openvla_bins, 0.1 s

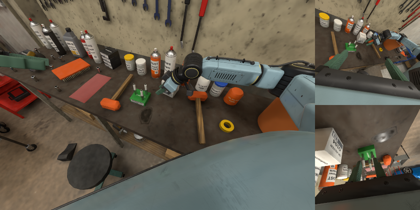R 13 -76 573, -54 30 79, -41 73 -55, 33. L -304 -109 299, 77 -6 63, 61 33 -72, 110. Camera 549, 0 -60 -80

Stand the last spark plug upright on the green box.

done
